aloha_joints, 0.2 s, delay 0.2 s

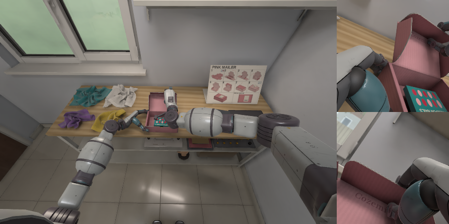R joints 71 27 -96 92 -38 -70 112, 804 17 913, 80 6 -60, 60 0 80, 3, tips 24 54 147, 32 77 157, 6 77 158. L joints 18 23 -9 88 83 -45 5, 662 149 798, 2 -89 -46, -100 -2 0, 119, tips 21 21 147, 30 -136 150, 6 -130 154. Torso joints 540. Base. Head 1 50. Camera 142 1 1514, 64 1 -77, 2 -100 0
[0.320, 0.407, -0.156, 1.539, 1.445, -0.788, 0.093, 1.00, 0.021, 0.021, 0.147, 0.030, -0.136, 0.150, 0.006, -0.130, 0.154, 1.233, 0.472, -1.675, 1.600, -0.666, -1.225, 1.953, 0.02, 0.024, 0.054, 0.147, 0.032, 0.077, 0.157, 0.006, 0.077, 0.158, 0.540, 0.000, 0.000, 0.000, 0.019, 0.872]

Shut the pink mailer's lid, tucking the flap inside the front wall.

[0.325, 0.407, -0.158, 1.538, 1.441, -0.789, 0.097, 0.99, 0.020, 0.012, 0.149, 0.030, -0.122, 0.155, 0.005, -0.123, 0.155, 1.224, 0.480, -1.665, 1.662, -0.604, -1.268, 1.879, 0.37, 0.021, 0.023, 0.153, 0.030, 0.092, 0.153, 0.006, 0.092, 0.154, 0.539, 0.000, 0.000, 0.000, 0.018, 0.872]
